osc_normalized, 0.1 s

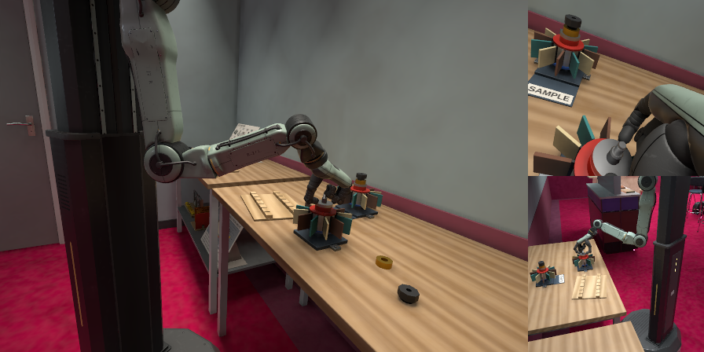R 458 288 114, -14 18 -97, 77 64 1, 25, tips 23 26 129, 22 87 130, 8 54 76, -14 52 67. Base. Camera 623 -440 372, -45 86 -24, 88 47 6

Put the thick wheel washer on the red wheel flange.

[-0.001, -0.006, 0.006, 0.000, 0.000, 0.000, 0.82, 0.000, 0.000, 0.000, 0.000, 0.000, 0.000, 0.000, 0.000, 0.000, 0.000, 0.000, 0.000, 0.000, 0.000, 0.000]
